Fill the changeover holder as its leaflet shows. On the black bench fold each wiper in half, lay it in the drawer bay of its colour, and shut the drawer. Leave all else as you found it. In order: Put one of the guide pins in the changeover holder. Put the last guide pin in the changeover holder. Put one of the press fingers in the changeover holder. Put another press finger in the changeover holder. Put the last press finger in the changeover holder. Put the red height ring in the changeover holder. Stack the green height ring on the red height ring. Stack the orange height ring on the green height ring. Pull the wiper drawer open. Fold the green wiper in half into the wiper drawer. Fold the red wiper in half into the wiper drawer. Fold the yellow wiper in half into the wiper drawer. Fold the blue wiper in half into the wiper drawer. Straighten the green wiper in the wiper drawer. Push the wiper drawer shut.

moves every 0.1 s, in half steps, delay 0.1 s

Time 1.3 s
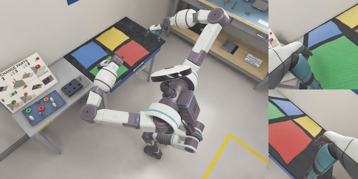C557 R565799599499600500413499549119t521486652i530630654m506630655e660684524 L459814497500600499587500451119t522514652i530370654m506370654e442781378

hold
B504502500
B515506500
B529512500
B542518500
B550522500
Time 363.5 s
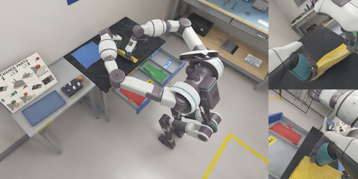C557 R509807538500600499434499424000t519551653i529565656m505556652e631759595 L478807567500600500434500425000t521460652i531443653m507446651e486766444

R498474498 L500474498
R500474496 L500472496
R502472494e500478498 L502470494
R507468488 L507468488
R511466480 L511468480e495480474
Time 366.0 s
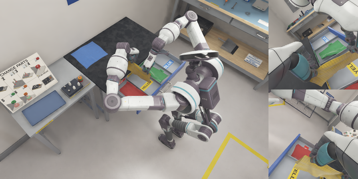C557 R548794484500600499434500425000t519551653i529565656m505556652e637739594 L518795513500600500434500425000t521460652i531443653m507446651e480761388

R521502475e498484496 L521502475
R517502483 L517502481
R513504489 L511504488
R508506490 L508506492e502494494
R504508492 L506510494
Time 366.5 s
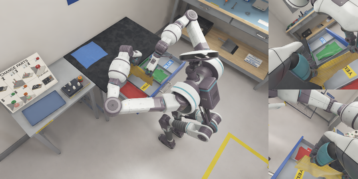C557 R553795478500600499434499425000t519551653i529565656m505556652e636736593 L523795507499600500434500425000t521460652i531443653m507446651e481761382

R504512492 L504512494
R506516494 L504516494
R504518494 L504518496
R504518496 L504518496
R504520496 L504520496
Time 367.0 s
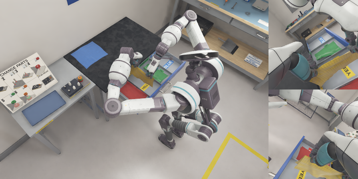C557 R555798476500600499434500425000t519551653i529565656m505556652e635737593 L524799506500600500434500425000t521460652i531443653m507446651e481762381

R504520496 L504520496
R502520496 L502520498
R502520498 L502518498
R502520498 L502520498
R502518498e496502498 L502520498
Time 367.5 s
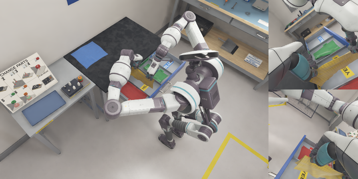C557 R556803476500600499434500425000t519551653i529565656m505556652e633740593 L525804505500600500434500425000t521460652i531443653m507446651e481764380

R502518498 L500518498e500504494
R502518498 L500516498e500502494
R500518498 L500514500e500502496
R500510500
L500504502
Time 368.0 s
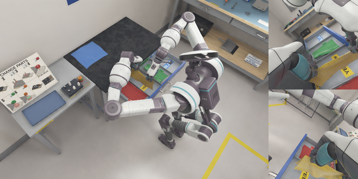C557 R556808475500600499434499425000t519551653i529565656m505556652e632741593 L525808504500600500434500425000t521460652i531443653m507446651e481766379

hold
hold
hold
hold
hold
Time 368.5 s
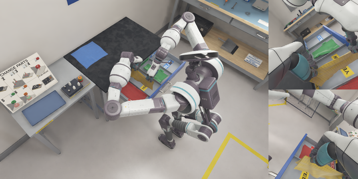C557 R556808475500600499434499425000t519551653i529565656m505556652e632741593 L525809505500600500434500425000t521460652i531443653m507446651e481766379

hold
hold
hold
hold
hold
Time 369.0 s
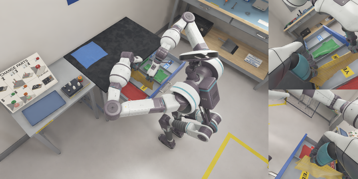C557 R556808475500600499434499425000t519551653i529565656m505556652e632741593 L525809505500600500434500425000t521460652i531443653m507446651e481766379

hold
hold
hold
hold
R498504496 L500504500
R494508494 L500508500
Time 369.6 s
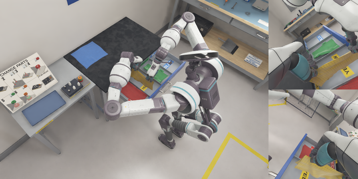C557 R556808475500600499434499425000t519551653i529565656m505556652e632741593 L525809505500600500434500425000t521460652i531443653m507446651e481766379

R492510492 L498510498
R492510494502500500500 L498510498
R494512492 L498510498
R494512492 L498512500
R494512492 L498514500
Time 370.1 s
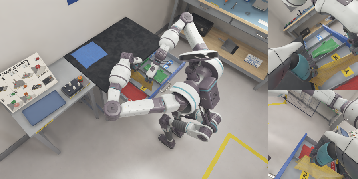C557 R554811473500600500434500425000t519551653i529565656m505556652e629742592 L525811504500600500434500425000t521460652i531443653m507446651e481767378

R494512494 L498514498
R494514494 L498514496
R494516492 L496516496
R494518492 L496518496
R494520494 L494520494
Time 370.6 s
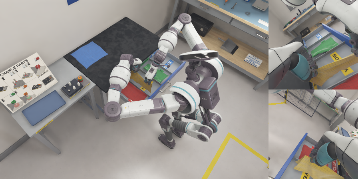C557 R553814472500600500434500425000t519551653i529565656m505556652e625744591 L525815504500600500434500425000t521460652i531443653m507446651e481769377

R494520494 L492522492
R494522494e488506493 L490524492e503504484
R494522494 L490524492
R498520496 L494522494
R506518506 L504518504
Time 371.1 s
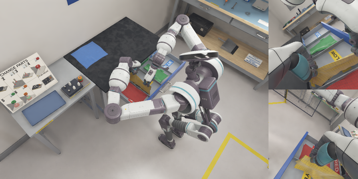C557 R551820470500600500434500425000t519551653i529565656m505556652e621747590 L523821502500600500434500425000t521460652i531443653m507446651e482771375

R515514517 L511514515
R523512527 L521512525
R527514531 L525512527
R529516529 L523514527
R525516527e541508516 L521516525e495502528
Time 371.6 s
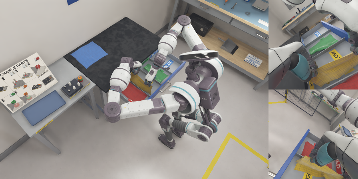C557 R555824474500600500434500425000t519551653i529565656m505556652e628750593 L526825505500600500434500425000t521460652i531443653m507445651e481773379

R523518527e537506514 L519518523e497502530
R523520527e539510514 L521518523e497506530
R523522525e539514514 L519520523e495508524
R521520525 L519518523
R521522523 L517520521
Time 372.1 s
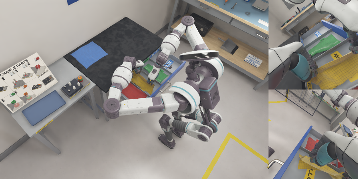C557 R561829482500600500434500425000t519551653i529565656m505556652e639754597 L531830512500600500434500425000t521460652i531443653m507445651e480774387

R519522521 L517522519
R517522519 L517522517
R517522519 L513522517
R515522517 L513520517
R513520517 L513520515
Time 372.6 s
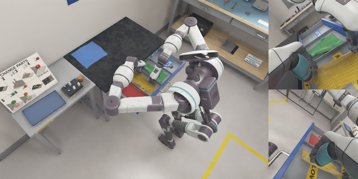C557 R566835487500600500434500425000t519551653i529565655m505556652e647758600 L536835516500600500434499425000t521460652i531443653m507446651e479777393

R513520515 L509518512
R511520513 L510518510
R510518510e516504503 L510518510e499502512
R510516510 L508518510
R508516508 L506514508
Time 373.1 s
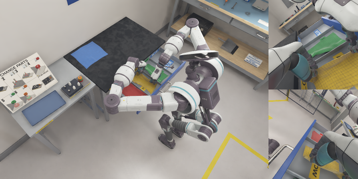C557 R570840491500600500434500425000t519551653i529565655m505556652e653761601 L539840520500600500434500425000t521460652i531443653m507446651e479779398

R508516506 L506514506500498498500
R506514506 L506512506
R506514506 L504514506
R506514506 L504512506
R506512506 L504512504
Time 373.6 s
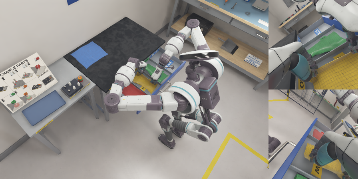C557 R571844493500600500434500425000t519551653i529565655m505556652e656764601 L540844522500600500435500424000t521460652i531443653m507446651e480781400

R504510506 L504510504
R504510504 L504510504
hold
hold
R500500500 L500500500
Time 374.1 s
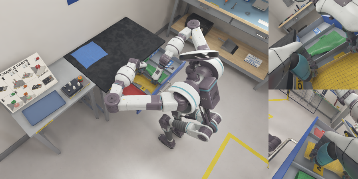C557 R572847494500600500434500425000t519551653i529565655m505556652e658765601 L541847523500600500435500424000t521460652i531443653m507446651e480782401

hold
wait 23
R496492496 L496492496
R494484492 L494482492
R492478490 L492476490
R491476488 L492476490
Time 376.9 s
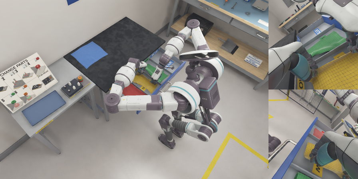C557 R572844493500600500434500425000t519551653i529565655m505556652e657765601 L540844522500600500435500424000t521460652i531443653m507446651e480782400

R489474487e476478495 L490476490500502500500
R489474487 L488474489e499480486
R487470485 L487470487
R487466483 L487466485
R485466481 L487468483
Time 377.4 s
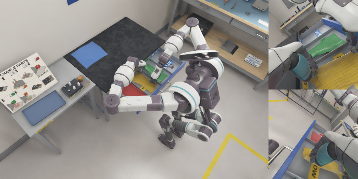C557 R568837490500600500434500425000t519551653i529565655m505556652e652759600 L538837519500600500434500425000t521460652i531443653m507446651e479778396

R483466479 L485464483
R481464479 L483464481
R479464477 L483464479
R479464475 L481464477
R479466475e464472488 L481466477e503480476
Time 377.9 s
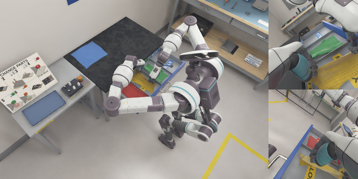C557 R563828484500600500434500425000t519551653i529565655m505556652e644754598 L533828514500600500434501425000t521460652i531443653m507445651e480774390

R479468475e465468486 L481468479
R479470475 L479470479
R479474475 L481474479
R479476477 L481474479
R479478477 L481478479
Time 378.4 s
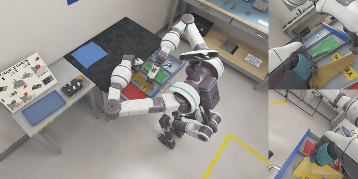C557 R558820478500600500434500425000t519551653i529565655m505556652e634747595 L528820508500600500434501425000t521460652i531443653m507445651e480771383

R481480479 L483480481
R483484481 L485482483
R485484481 L487484485
R487486483 L487488485500500502500
R487490485 L489490487
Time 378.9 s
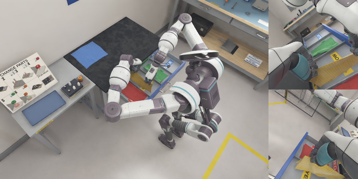C557 R553815472500600500434500425000t519551653i529565655m505556652e627744592 L524815503500600500434501425000t521460652i531443653m507445651e482769377

R489492485e482490491 L491492488
R489492487e482490489 L490494490
R490494490e486490491 L490494490
R492496490 L492494492
R494496494
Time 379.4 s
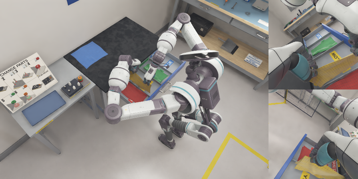C557 R550813469500600500434500425000t519551653i529565655m505556652e622742589 L522813500500600500434500425000t521460652i531443653m507445651e482769373

hold
R500500500
hold
hold
hold
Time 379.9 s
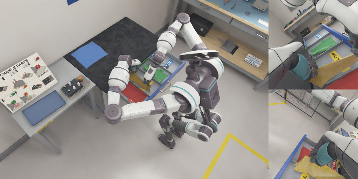C557 R550813468500600500434500425000t519551653i529565655m505556652e621741589 L521813500500600500434500425000t521460652i531443653m507445651e483768373

hold
hold
hold
hold
hold
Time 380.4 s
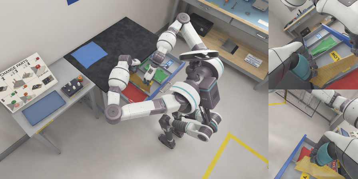C557 R550813468500600500434500425000t519551653i529565655m505556652e621741589 L521813500500600500434500425000t521460652i531443653m507445651e483768373

hold
hold
hold
hold
hold
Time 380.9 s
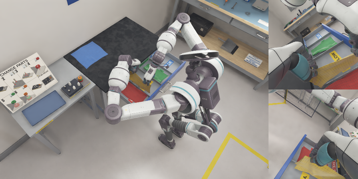C557 R550813468500600500434500425000t519551653i529565655m505556652e621741589 L521813500500600500434500425000t521460652i531443653m507445651e483768373

hold
hold
hold
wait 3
R500504500 L498504500
R500508500 L498508500
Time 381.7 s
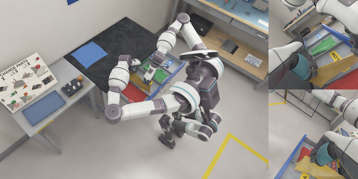C557 R550813468500600500434500425000t519551653i529565655m505556652e621741589 L521813500500600500434500425000t521460652i531443653m507445651e483768373

R502510500 L500510500
R502510500 L500508500
R502510500 L500508500
R502510500 L500510502498500500500e498496500
R502510502 L500510502
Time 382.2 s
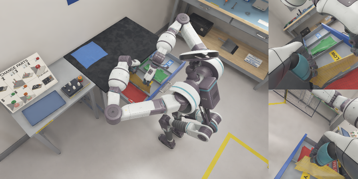C557 R550815469500600500434500425000t519551653i529565655m505556652e621743589 L521815500500600500434500425000t521460652i531443653m507445651e483769373

R502508502 L500508502
R504508504 L502508502
R506508504 L504510504
R510508510 L506508508
R513508515e520502509 L509508512
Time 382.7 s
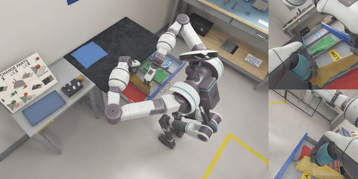C557 R551818469500600500434500425000t519551653i529565655m505556652e621745590 L522817500500600500434499425000t521460652i531443653m507445651e482769374

R515508519e526500511 L513510515
R517508519 L515510517
R521510521 L515512519
R523512525 L517514521
R523514527 L521516523
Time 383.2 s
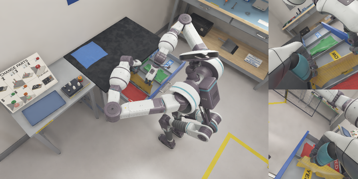C557 R555820474500600500434500425000t519551653i529565655m505556652e628746593 L525820504500600499434499425000t521460652i531443653m507445651e481770378

R523516527 L521516525
R523518527 L523518525
R523520527500500500500e541510514 L523520525502500498500e497504530
R523522525 L523522525
R523524525 L521524525
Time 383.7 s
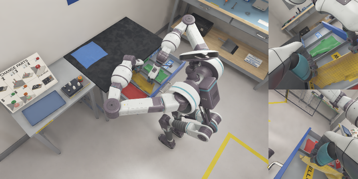C557 R561824481500600500434500425000t519551653i529565655m505556652e639750597 L531825511500600499434500425000t521460652i531443653m507445651e480772386

R523526525 L519528523
R521528525 L519526523
R519528523 L517526521
R517528519 L517526519
R517528517e526512505 L515526517
